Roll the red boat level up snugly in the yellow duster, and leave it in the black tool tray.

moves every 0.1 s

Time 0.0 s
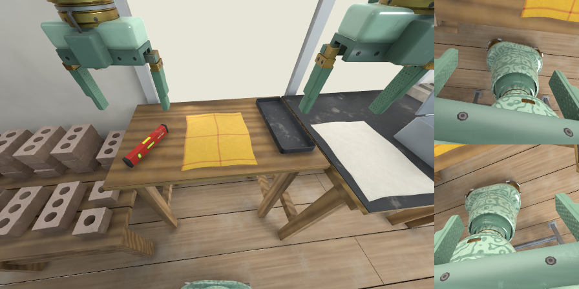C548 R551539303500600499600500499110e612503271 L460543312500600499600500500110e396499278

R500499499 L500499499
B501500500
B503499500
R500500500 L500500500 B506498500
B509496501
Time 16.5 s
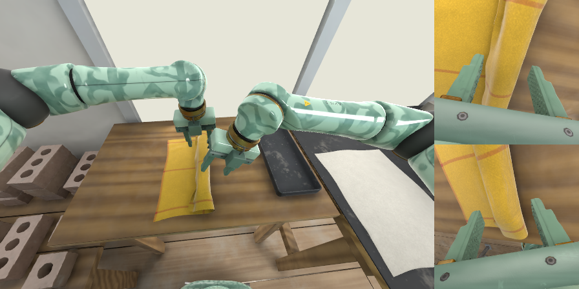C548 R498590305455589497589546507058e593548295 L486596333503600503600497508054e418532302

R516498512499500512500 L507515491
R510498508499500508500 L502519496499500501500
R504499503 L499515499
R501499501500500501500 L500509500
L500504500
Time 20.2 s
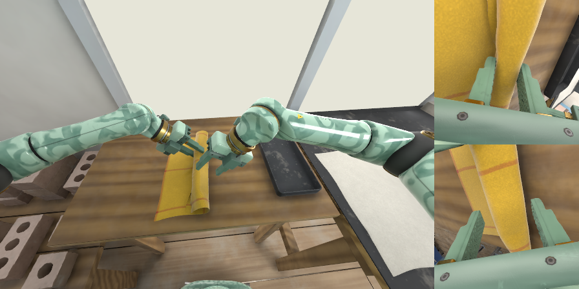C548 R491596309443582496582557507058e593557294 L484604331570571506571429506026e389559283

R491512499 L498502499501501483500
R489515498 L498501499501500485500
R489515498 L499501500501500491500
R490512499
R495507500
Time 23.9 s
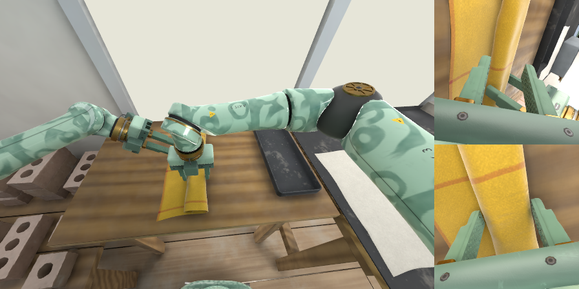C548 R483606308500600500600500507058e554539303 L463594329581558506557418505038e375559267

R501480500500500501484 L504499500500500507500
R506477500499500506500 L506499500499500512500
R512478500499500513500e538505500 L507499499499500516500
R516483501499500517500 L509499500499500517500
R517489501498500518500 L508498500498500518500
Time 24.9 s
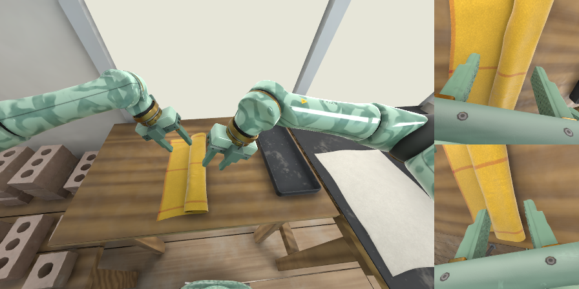C548 R496590309451587496587550507042e593550295 L470594330537593503593463507062e390544287

R509494501499500510500 L516506501499500517500
R504497500499500505500 L518508501499500518500
L519509501499499518500
L517514501499499515500
L513519501499500511500
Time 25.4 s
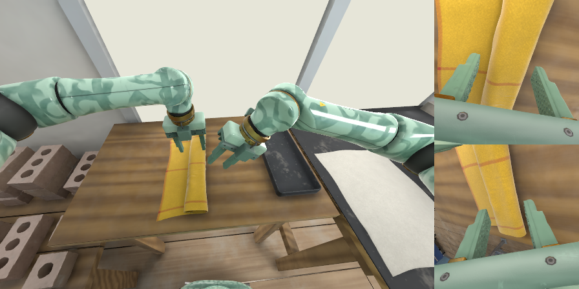C548 R498588309443582496582557506042e598553291 L480599331506600500600494508062e411537300

L507521500500501506500
L502520499
L500512499500500500500
hold
hold
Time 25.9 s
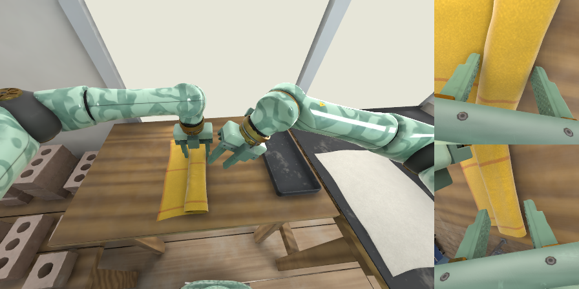C548 R499588309443582496582557506042e598553291 L482607331500600500600500508062e416541301

L500500499500500500476
hold
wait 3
L500500500500500500495
hold
hold
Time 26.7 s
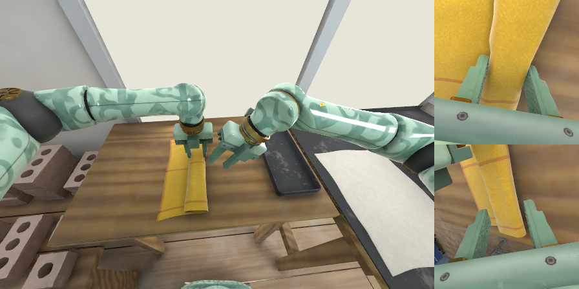C548 R498588309443582496582557506042e598553292 L482607331500600500600500507043e416541301

R499501499500500502500 L500500499501500496500
R497503499500500505500 L499499499501500493500
R494506499500500508500 L498499499501500488500
R492509499499500511500 L498499499501500484500
R490511499499500513500 L498498499501500482500
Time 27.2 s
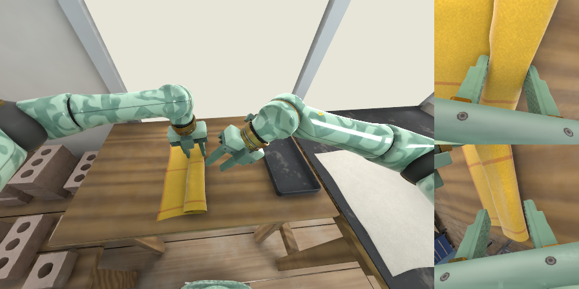C548 R496591309434575495575566506042e600559289 L481606331516599501598484508043e407545298

R488512499499500513500 L498498499501500481500
R487512499500500511500 L498499499501500481500
R485513498500500510500 L498499499502500481500
R482515498500500508500 L498499499502500481500
R480515498500500506500 L498499499501501483500
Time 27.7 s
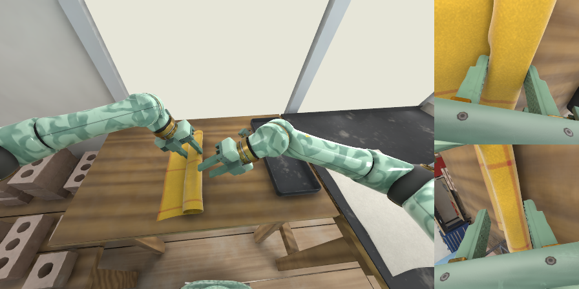C548 R488598308420560494560580505042e598572284 L480605331549587504587450507043e392555287

R481514498500500504500 L499500499500501490500
R484511498 L500501500500500496500
R491506499
hold
hold
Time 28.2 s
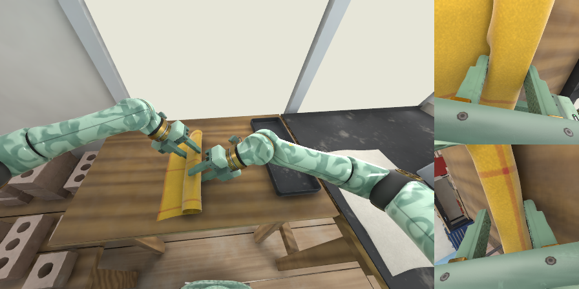C548 R481603308418557494557582505041e593576285 L479605331557582504582443506043e390557284

R500500500500500500481
hold
hold
L501501499
L501501499500500500511
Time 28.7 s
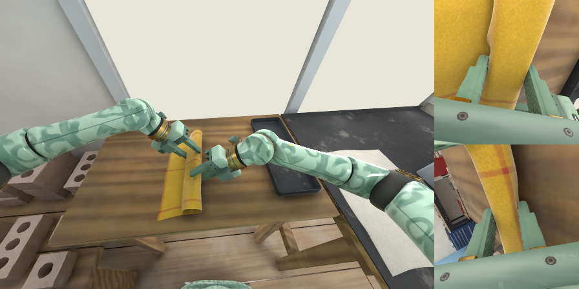C548 R481603308418557494557582504027e593576285 L479605331557582504581442506043e389557284

R500500500500500499495
hold
hold
L499499500
L494492499
L487483499
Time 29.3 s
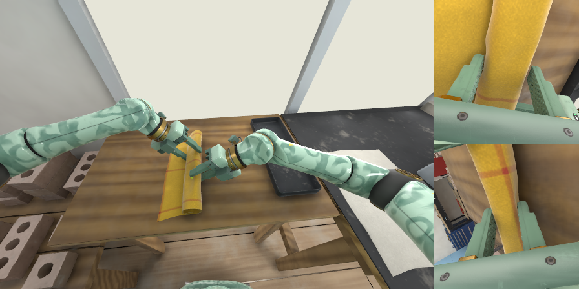C548 R481603308418557494557582504027e593576285 L479605331557582504582442506054e389557284

L477475497
L468472497
R500500500501500497500 L470476497
R499500500501500494500 L477481497
R497500499501500488500 L488490498
